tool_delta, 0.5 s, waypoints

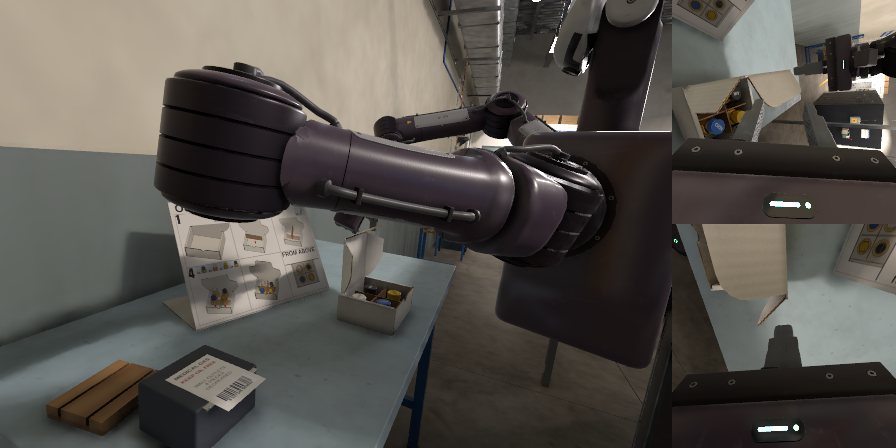R 126 180 987, 1 100 0, -92 1 40, 0. L 67 120 773, 18 41 89, 40 -86 32, 46. Base. Camera 391, 1 18 98, 100 -8 0

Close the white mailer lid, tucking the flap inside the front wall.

R500500500500500500500 L522498485508470555500 B500500500
